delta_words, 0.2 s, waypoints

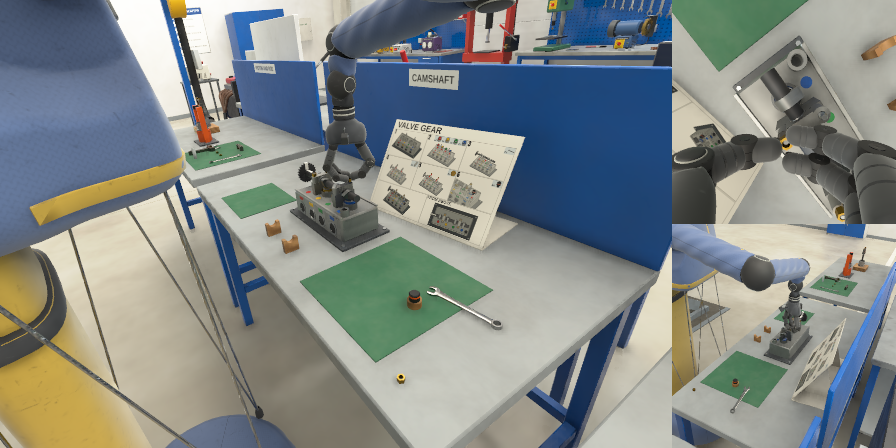R 3 386 988, 0 100 0, -99 0 11, 1, tips 0 -13 158, 15 11 160, -15 9 159. Camera 539, -5 47 88, 100 10 0

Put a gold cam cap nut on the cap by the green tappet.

R right 2 away 1 cw 23 close 1t500502500i500497499m500501500
